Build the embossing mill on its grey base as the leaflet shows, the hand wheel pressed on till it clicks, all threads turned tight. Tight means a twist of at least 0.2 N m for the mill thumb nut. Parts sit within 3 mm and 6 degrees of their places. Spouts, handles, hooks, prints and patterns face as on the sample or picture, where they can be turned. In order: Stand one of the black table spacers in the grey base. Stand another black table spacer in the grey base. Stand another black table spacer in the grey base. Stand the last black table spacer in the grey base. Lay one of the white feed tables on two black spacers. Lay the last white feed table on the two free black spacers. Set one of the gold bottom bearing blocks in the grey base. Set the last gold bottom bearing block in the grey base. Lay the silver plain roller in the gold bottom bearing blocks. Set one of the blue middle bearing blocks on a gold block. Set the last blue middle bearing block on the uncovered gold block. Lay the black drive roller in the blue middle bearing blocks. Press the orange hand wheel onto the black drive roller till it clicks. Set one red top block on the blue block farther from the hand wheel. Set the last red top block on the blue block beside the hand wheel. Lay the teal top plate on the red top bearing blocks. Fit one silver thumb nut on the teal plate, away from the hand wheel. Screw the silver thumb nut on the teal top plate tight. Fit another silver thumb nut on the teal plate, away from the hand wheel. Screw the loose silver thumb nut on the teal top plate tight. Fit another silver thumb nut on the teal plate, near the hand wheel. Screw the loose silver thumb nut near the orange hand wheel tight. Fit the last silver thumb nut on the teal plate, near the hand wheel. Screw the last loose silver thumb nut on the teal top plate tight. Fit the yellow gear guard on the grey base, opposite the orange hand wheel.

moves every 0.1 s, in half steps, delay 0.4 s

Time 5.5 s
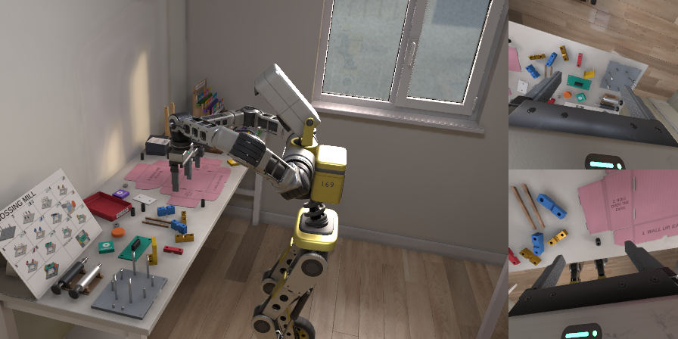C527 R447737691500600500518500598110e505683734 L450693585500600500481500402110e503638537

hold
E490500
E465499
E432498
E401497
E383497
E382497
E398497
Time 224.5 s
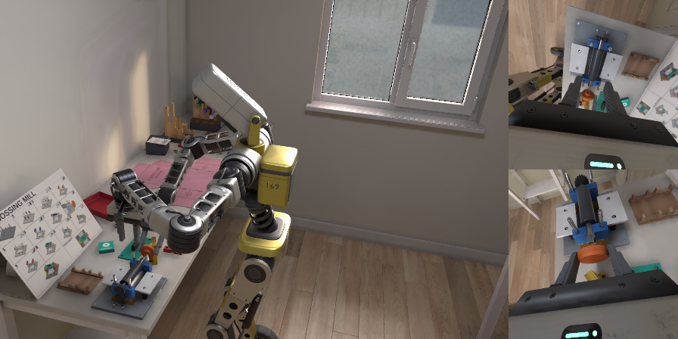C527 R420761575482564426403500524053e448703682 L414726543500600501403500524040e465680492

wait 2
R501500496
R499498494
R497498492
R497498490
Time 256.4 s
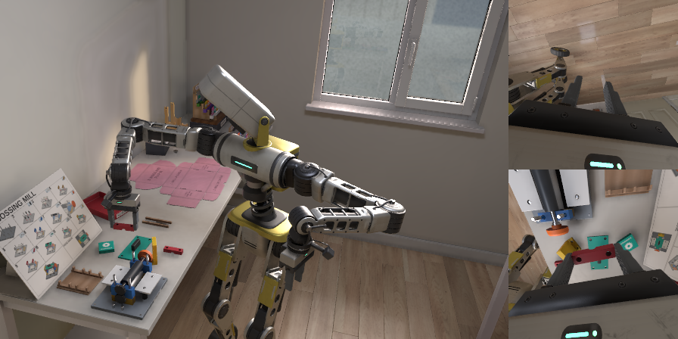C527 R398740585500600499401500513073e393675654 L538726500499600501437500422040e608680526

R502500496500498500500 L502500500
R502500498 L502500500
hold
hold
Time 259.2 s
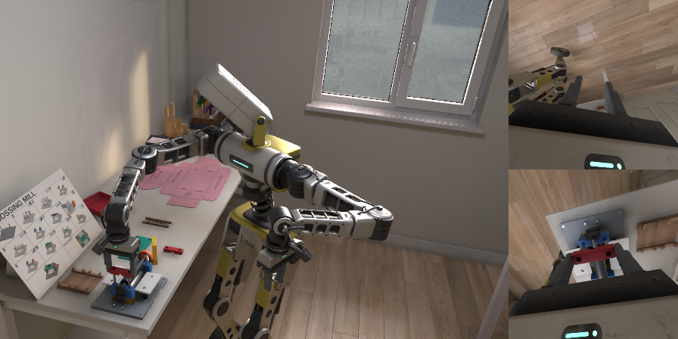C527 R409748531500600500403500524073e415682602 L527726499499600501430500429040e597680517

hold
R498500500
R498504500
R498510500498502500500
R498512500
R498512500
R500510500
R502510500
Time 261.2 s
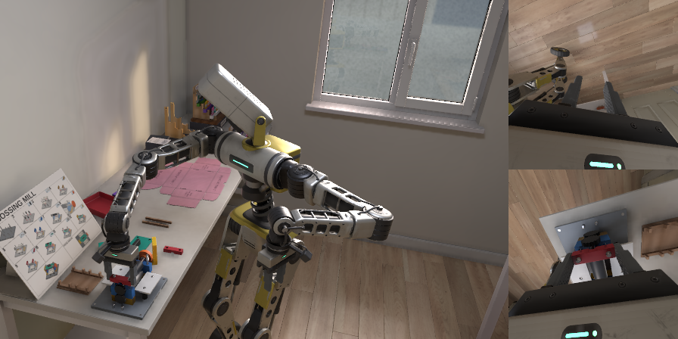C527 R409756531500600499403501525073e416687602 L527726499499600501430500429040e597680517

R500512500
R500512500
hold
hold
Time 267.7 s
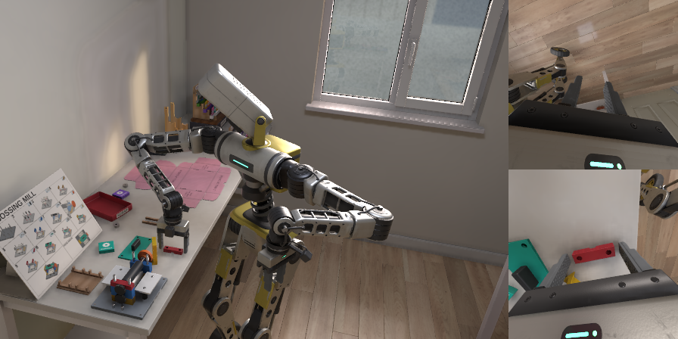C527 R438778604500600500598500479090e397692654 L527726499499600501430500429040e597680517

hold
hold
hold
hold
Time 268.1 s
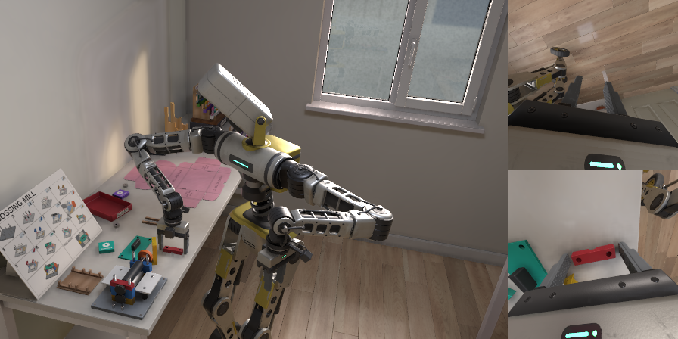C527 R438779604500600500598500479073e397692654 L527726499499600501430500429040e597680517

R500492500
R500480500
R500464498
R500450500
R500434500
R498424498
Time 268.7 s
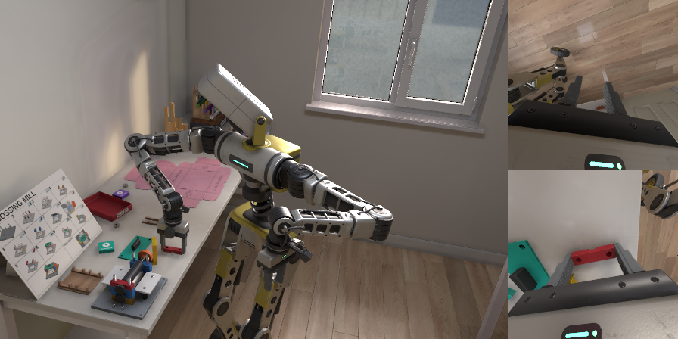C527 R438778604500600500598500479073e397691654 L527726499499600501430500429040e597680517

R495428489
R488438477
R478452460
R469464443502502500500
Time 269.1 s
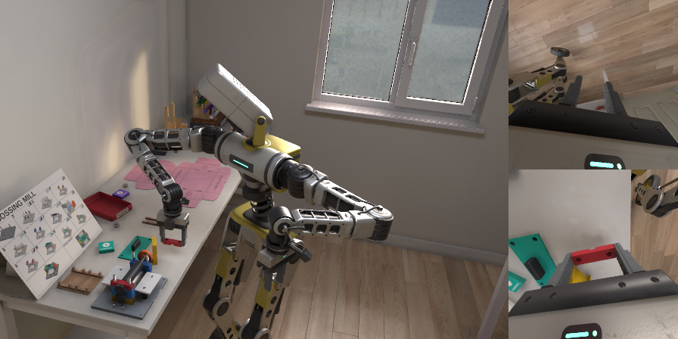C527 R438765604500600500598500479073e396685657 L527726499499600501430500429040e597680517

R463474428e501482450
R458480418498502500500e503484446
R458482414498502500500e503488446
R458480416e508490440
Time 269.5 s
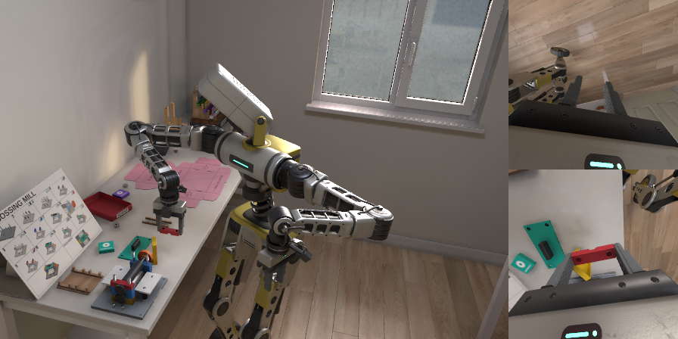C527 R434752597500600500598500478073e396679654 L527726499499600501430500429040e597680517

R459486420500502500500
R463492426
R470498441498502502500
R478504458
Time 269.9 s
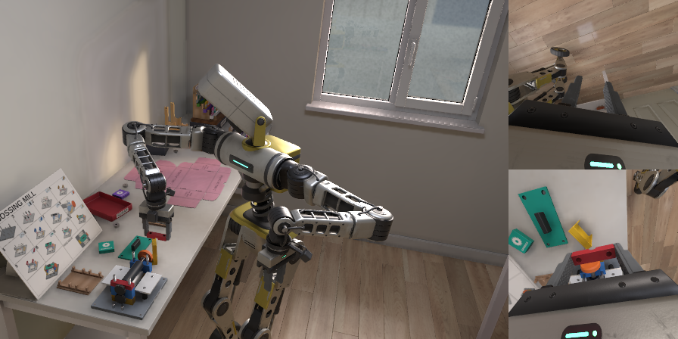C527 R425748579500600500597500477073e397676641 L527725499499600501430500429040e597680517

R486508475
R493510489
hold
hold
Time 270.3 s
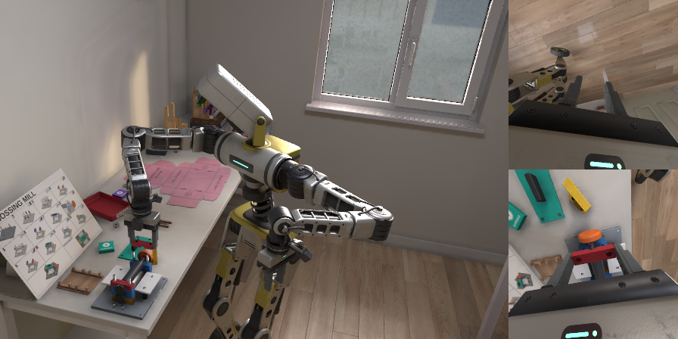C527 R419746565500600500597500476073e398676633 L527726499499600501430500429040e597681517

hold
hold
R500500500
hold
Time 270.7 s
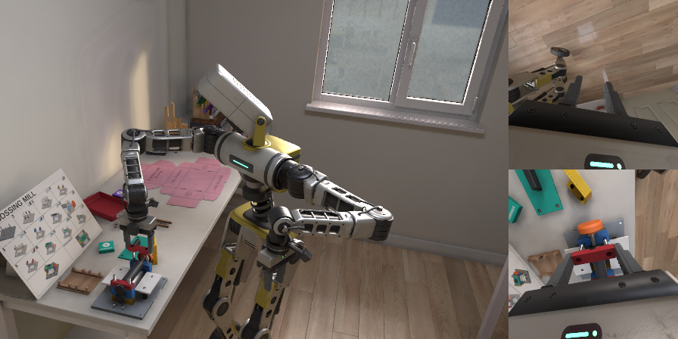C527 R417748562499600500597500476073e399678630 L527726499499600501430500429040e597681517

hold
R502502500
R502506502502500498500
R502510504
R500510502
R500510502500498500500
R500510500
R500510500
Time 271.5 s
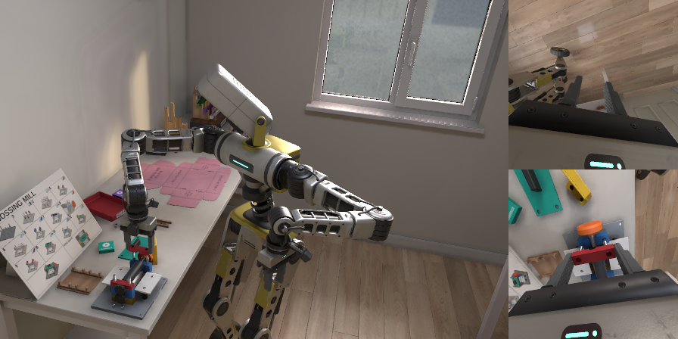C527 R417749562500600501597500476073e399678630 L527726499499600501430500429040e597681517

R500512500
R500512500
R500510500
R500510500
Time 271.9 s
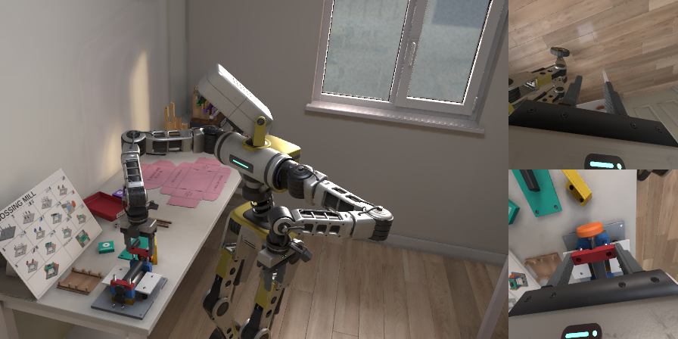C527 R417751562500600501597500477073e399679630 L527726499499600501430500429040e597681517

R500510500
R500510500
R500512500
R500512500
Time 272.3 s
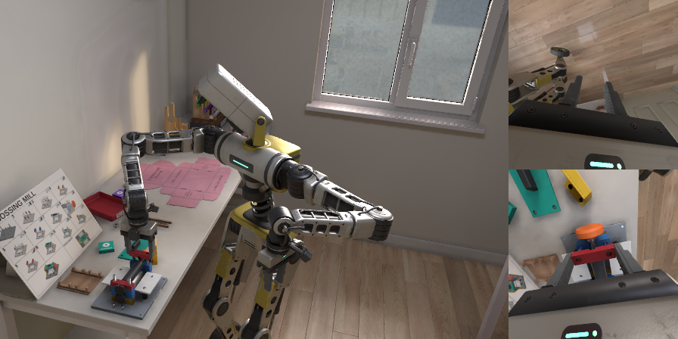C527 R417754562500600501597500477073e399681630 L527726499499600501430500429040e597681517

R500510500e500498498
R500510500
R500510500
R500514500
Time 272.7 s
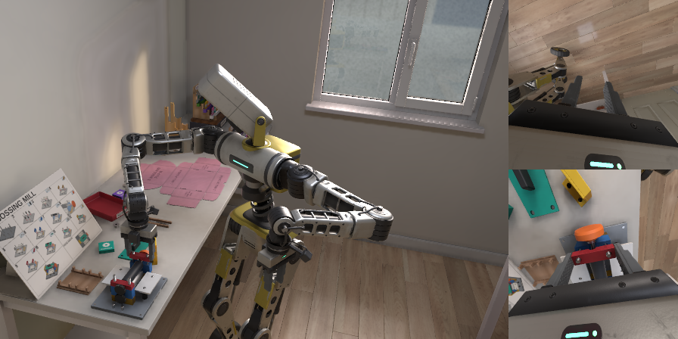C527 R417757562500600501597500476073e399682629 L527726499499600501430500429040e597681517

R500512498
R500510498
R500506498
hold
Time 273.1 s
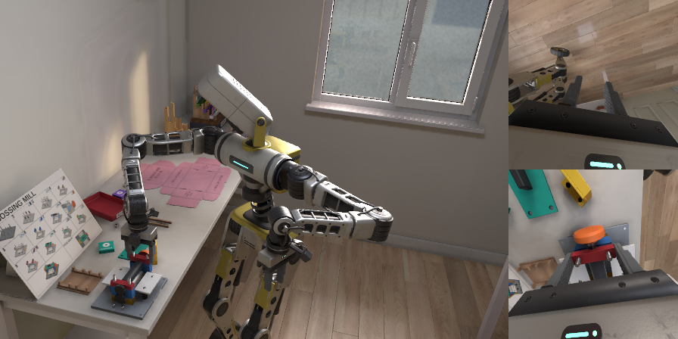C527 R417759563500600501597500476073e399683629 L527726499499600501430500429040e597681516

hold
R500500500
hold
hold
hold
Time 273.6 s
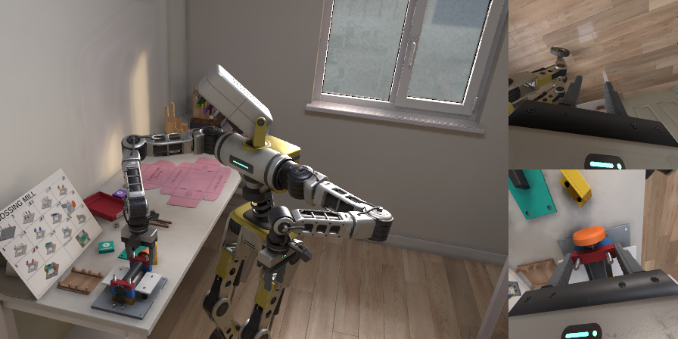C527 R417760563500600501597500476073e400683628 L527726499499600501430500429040e597681516

R500500500500500500510
R500500500500500500509
hold
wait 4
R500492500
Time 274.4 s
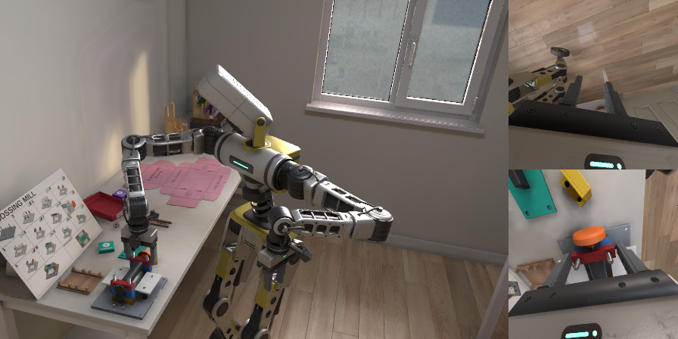C527 R417760563500600501597500476082e400683629 L527726499499600501430500429040e597681516

R500482498
R498466500
R497454506
R494452520
R487458535
R479476556
R475494574500502500460
